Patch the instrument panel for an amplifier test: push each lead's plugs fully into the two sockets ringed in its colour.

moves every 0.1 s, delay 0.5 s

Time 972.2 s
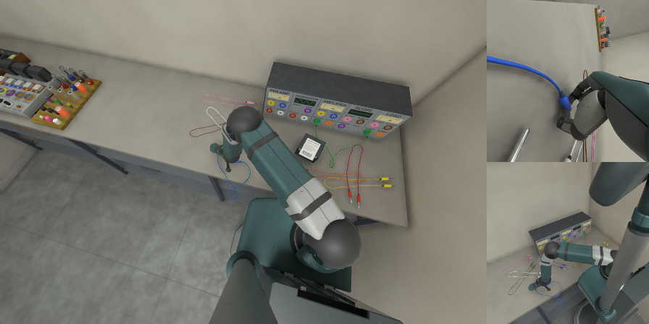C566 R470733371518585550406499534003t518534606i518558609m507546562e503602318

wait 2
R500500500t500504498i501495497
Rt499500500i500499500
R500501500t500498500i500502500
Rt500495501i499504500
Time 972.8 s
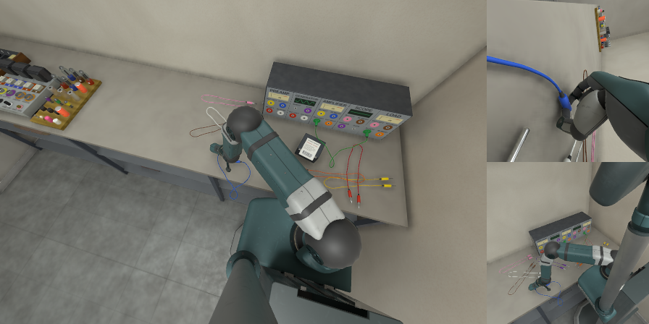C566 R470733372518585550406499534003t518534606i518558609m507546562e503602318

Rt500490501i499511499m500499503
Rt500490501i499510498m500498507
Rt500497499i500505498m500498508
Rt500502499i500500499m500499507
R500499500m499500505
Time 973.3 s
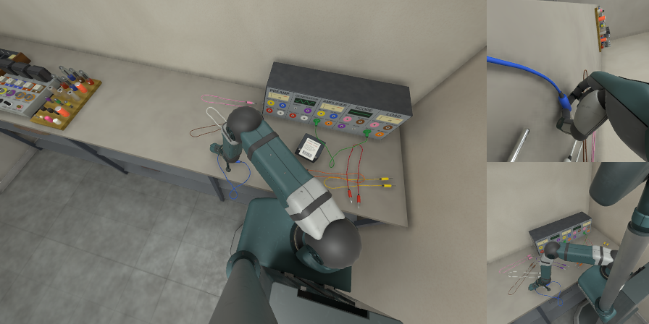C566 R470733372518585550406499534006t517532606i518560610m507546562e503602318

R500498500m499500504
R500495500
R501490500
R501484500
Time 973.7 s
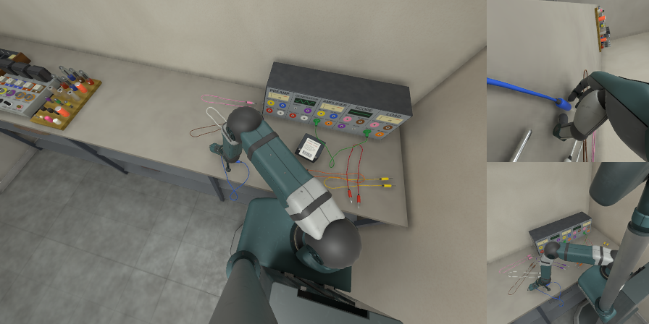C566 R470733372518585550406499534018t517524607i517569608m507543569e503602318

R500479500
R500482500
R500491500
R501498500
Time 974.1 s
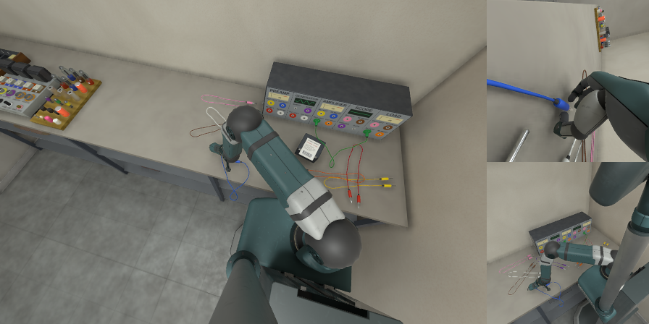C566 R470732372518585550406499534015t517526606i517568608m506543574e503601318

hold
hold
R509500503497506503500t500499500
R517500506493513507500
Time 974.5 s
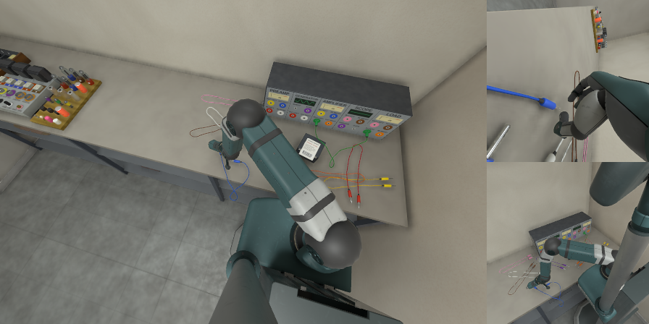C566 R470725372518585550406499534014t517526606i517568608m506543574e504594317

R519500507492516509500
R516500506492516509500
R513500505492515509500
R513500505492515509500
R513500505492515509500
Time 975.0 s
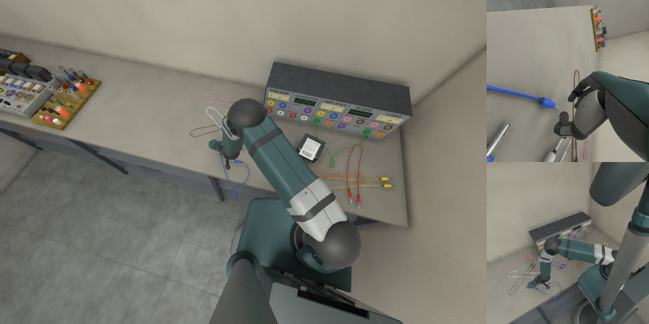C566 R471724372518586548407499537015t517526606i517568608m506543574e505594318

R513500505493516510500
R513501505493516510500
R514501505493516509500
R514501505493516509500
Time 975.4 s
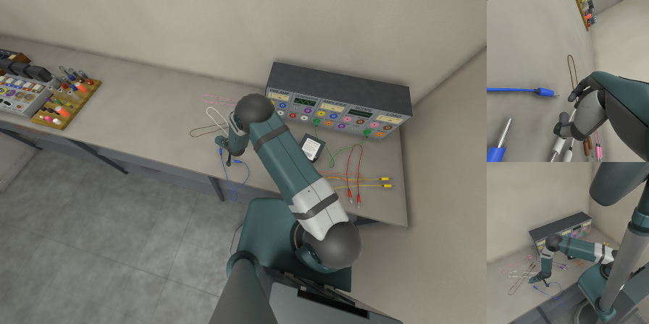C566 R478725374515593534418493557015t517526606i517568608m506543574e509593320

R513500505493516509500
R514500505493516509500
R514500504494516509500
R514501504494516509500
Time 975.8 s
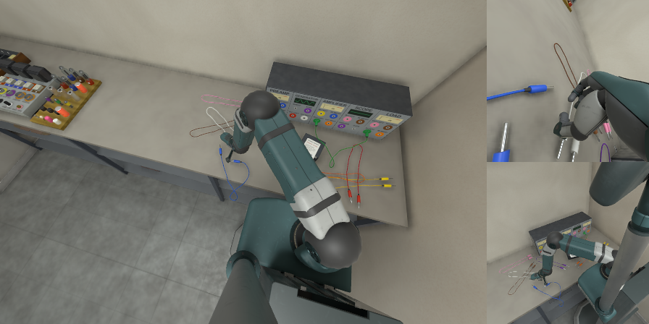C566 R483725375508598520435489575015t517526606i517568608m506543574e513592322

R514501504494516509500
R513501504494516509500
R514501504494516509500
R514501504495516509500
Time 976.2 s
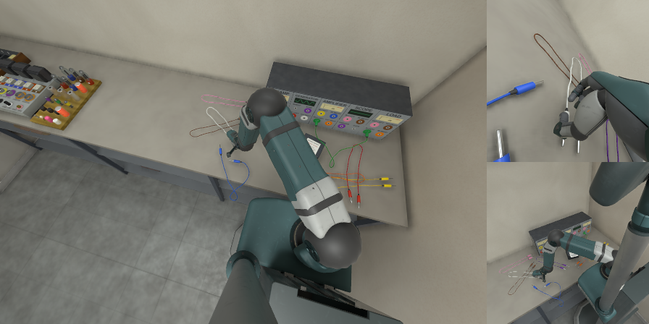C566 R488725377497600509456491589015t517526606i517568608m506543574e517592324

R514501504495516510500
R514501504495516510500
R514501504494516509500
R515501503494516509500
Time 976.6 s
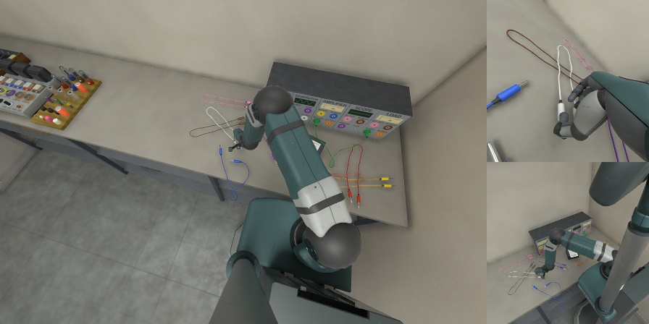C566 R493726378485599502479495598015t517526606i517568608m506543574e521592326

R513501503495515509500
R509501502497510506500
hold
hold
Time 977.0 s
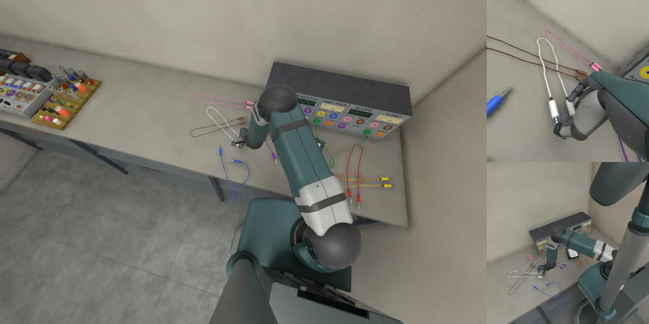C566 R498726380471596500503501600015t517526606i517568608m506543574e524592327

hold
R497505508500499499500
R494510515
R495513514500499499500
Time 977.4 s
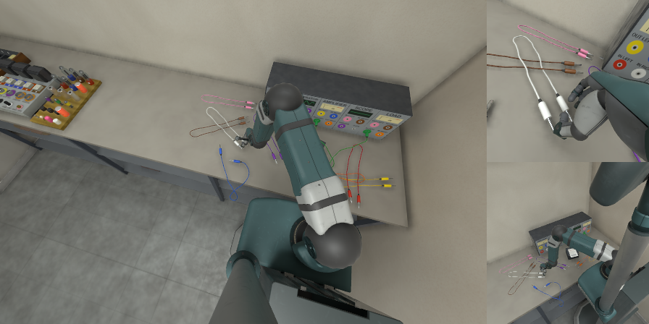C566 R502727381460592500522510597015t517526606i517568608m506543574e527592328

R498513507
R500511502
R500509500
hold
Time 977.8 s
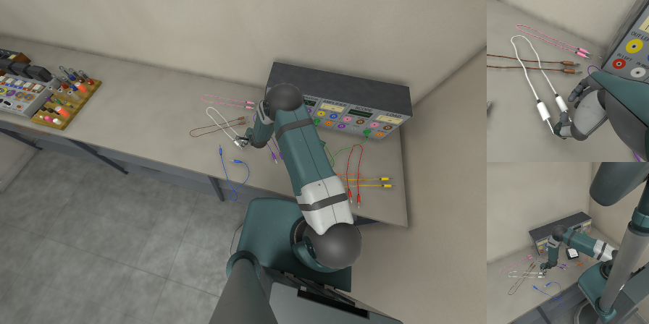C566 R501728383461592500522510597015t517526606i517568608m506543574e527595329

hold
hold
Rt500505500i501495500
hold
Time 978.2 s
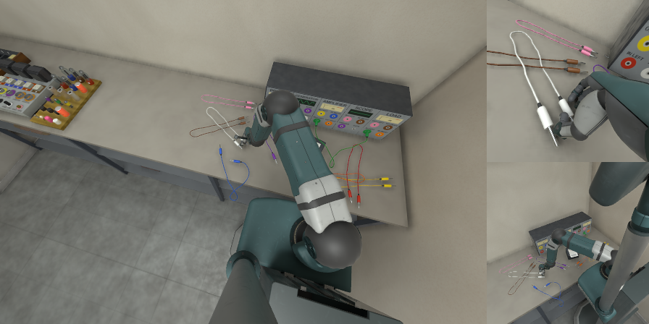C566 R501733386461592499522510597015t517526606i517568608m506543574e527600330

Ri501495500
Ri500496500
Rt500502500
Rt500500499i500497498
Rt501506496i502491495m500500498
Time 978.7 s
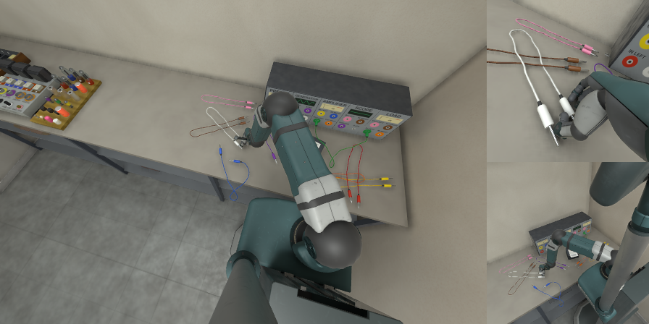C566 R500734386461592499522510597014t517526606i517567608m506543574e527601330

Rt501512494i503486492m501500497
Rt501513494m501500497
Rt501513495i501489495m500500497
R500500500500499499500t501510496i501491497m500500497
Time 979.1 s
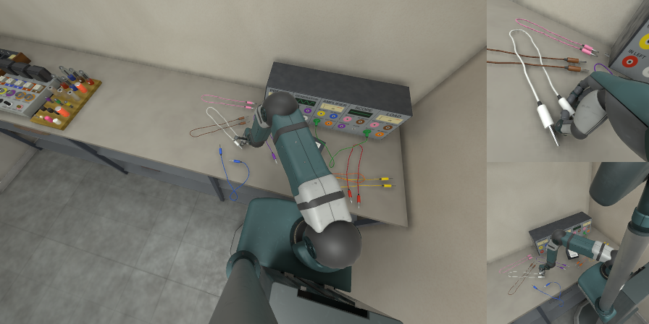C566 R500734386461592499522510597008t517530607i518562608m506543574e527601330

R500500500500494495500t501507497i501492497m500500497
R500499500500489491500t501504497i501494497m500500497
R500500501500486490500t501502498i501496498m500500497
R500500501500485489500t500501499i500498499m500500497
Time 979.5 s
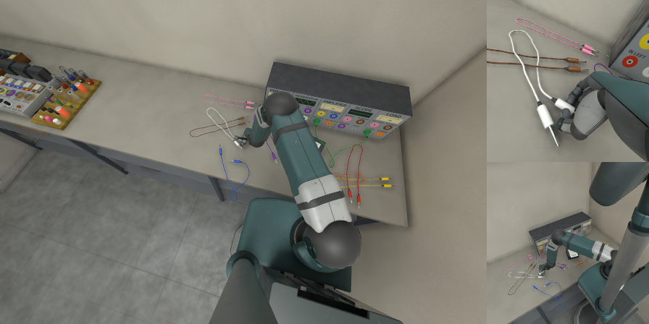C566 R501734386461592499522510597003t518533605i519558606m507543571e527601330

R500500500500485489500t500500499m500501498
R499500500501485490500t499499500i500499500
R499500500502485490500m500501501
R499501500502485490500t499499500m500500503
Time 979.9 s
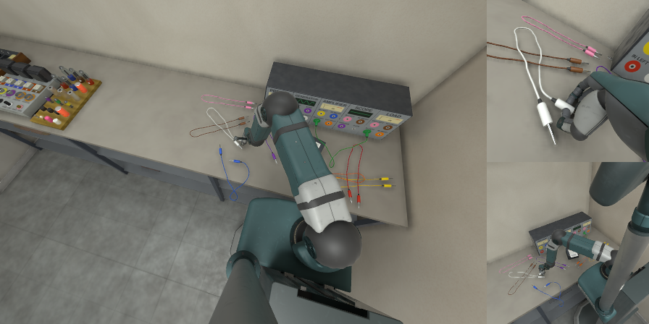C566 R501734386469595496512508599002t518534606i518558608m506543567e527600329

R500501500503485491500i500500499m500500504
R500501500504485491500t499499500m500499504
R499501500504484491500
R499500500504484491500t499501500i500499500m500500502
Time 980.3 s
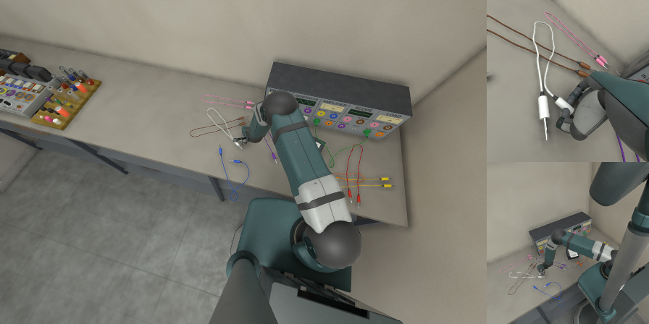C566 R501734386484598492493507600004t518533606i518559608m506544565e526600329

R499500499505485491500t500503499i501497500m500501500
R499500499506485492500t500505498i501495499m500501498
R499500500506485492500i501495498m500500497
R500501500506485492500t499503498m500500497
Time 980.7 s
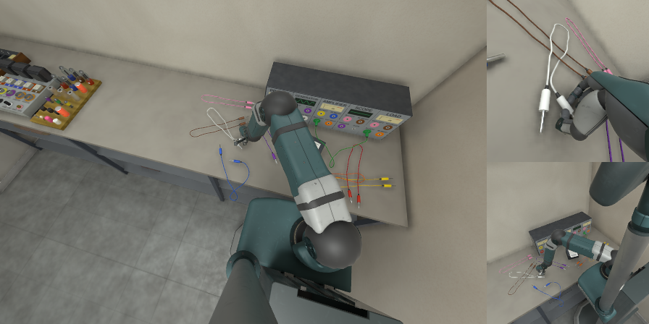C566 R502734386499600494472505596005t518532606i518560607m506544568e525600329

R500500500507486492500t499502499i500497499m500500497
R500500499508486492500t499501499i500498500
R500500499509486492500m500500501
R500501499509486492500i500499500
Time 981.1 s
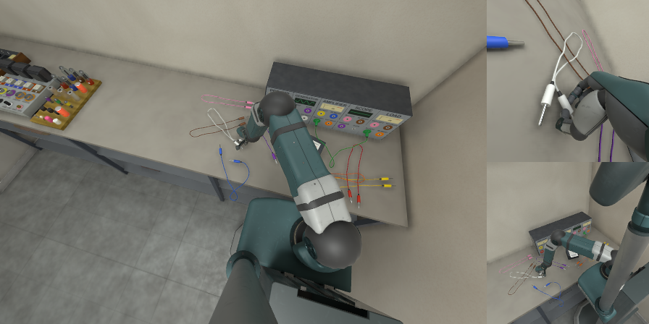C566 R502734387512599503452503588005t518532606i519560608m506544569e524599329

R499500500510487492500t499500499m500500503
R499500500511487492500m500500503
R500500499511488493500m500500503
R500500499511489493500m500500503
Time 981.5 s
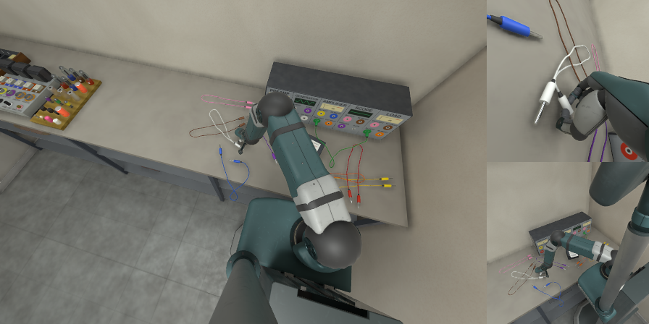C566 R502734387522596517435502576004t518532606i518559608m507544565e523600328

R500500500507493496500
R500500500
R500500500501500500500m500500501
hold
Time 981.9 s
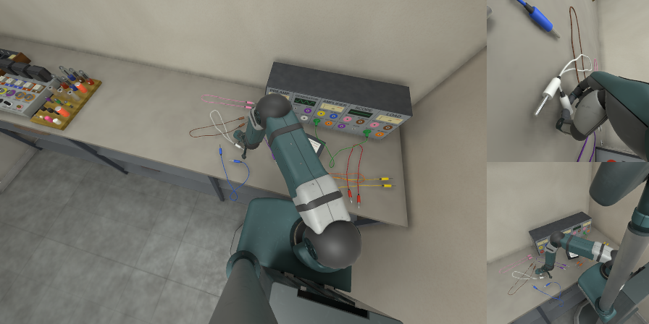C566 R502734388528589535421500562005t518532606i518560608m507544568e522601328

R500500500500500500500m500500501
Rt500501500i500497499
R500500500t501507497i502492496m500500499
R500501500t502513494i503487493m500500497
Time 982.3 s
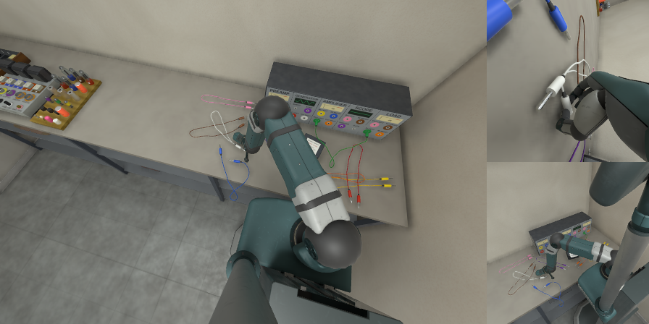C566 R502733388530583547416500554005t517532606i518560608m507544571e521603328

Rt502517491i504484490
Ri502486491m500500497
Rt502517491i502485491m500500497
Rm500500497
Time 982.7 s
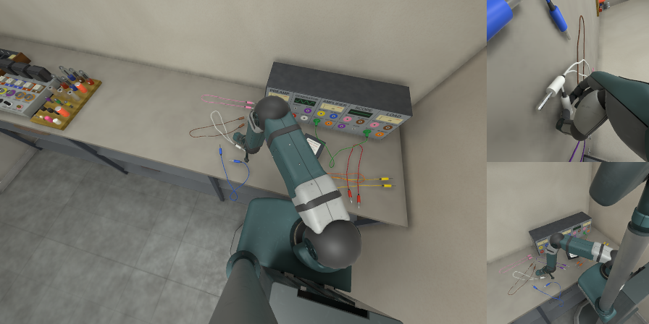C566 R502733388530583547416500554005t517532606i518560608m507544572e521603328

R500499500m500500497
R500495501t502517490m500500497
R501489501
R502483501
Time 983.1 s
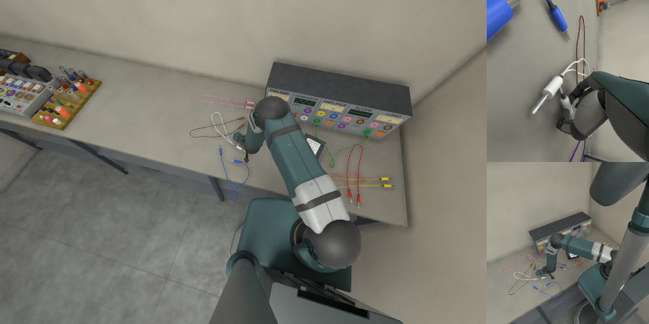C566 R502734388530583547416500554003t518533606i518558607m507544569e521603328

R503480501500500499500m500501499
R511481497498499496500
R521483493497498493500
R532486488495497490500
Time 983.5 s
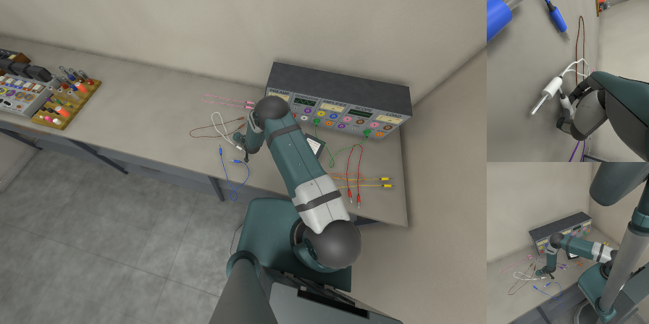C566 R502733388530583547416500554003t518533606i518558607m507544565e521602328

R540490485493496487500
R545494485492495486500
R548496489491496487500
R549498499491496488500
